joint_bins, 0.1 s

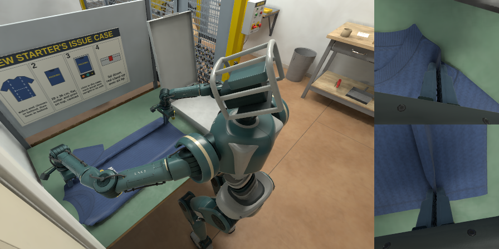R joints 84 -3 -98 51 -88 78 -45, 546 41 24, -1 5 -100, 99 14 -1, 3. L joints 59 64 -55 50 65 -85 79, 457 652 25, -3 19 -98, 99 12 -1, 4. Torso joints 346. Base. Camera -257 502 907, 56 -44 -70, -61 -79 2

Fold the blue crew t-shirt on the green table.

131 131 129 137 129 130 133 8 128 133 129 136 129 124 130 8 128 128 128 128
